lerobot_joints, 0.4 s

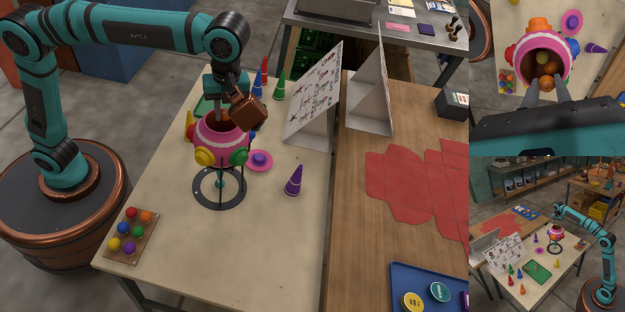R joints 36 14 70 1 96 63, 649 -432 365, 1 0 -100, 99 -17 1, 29. Base. Camera 440 -1004 928, 25 59 -77, 94 -33 6
{"j1.pos": 36.5, "j2.pos": 13.6, "j3.pos": 70.0, "j4.pos": 0.6, "j5.pos": 95.5, "j6.pos": 63.4, "grip.pos": 27, "forward.pos": 0.0, "left.pos": 0.0, "turn_left.pos": 0.0}

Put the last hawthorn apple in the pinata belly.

{"j1.pos": 37.0, "j2.pos": 12.7, "j3.pos": 79.9, "j4.pos": -0.1, "j5.pos": 87.2, "j6.pos": 62.8, "grip.pos": 24, "forward.pos": 0.0, "left.pos": 0.0, "turn_left.pos": 0.0}
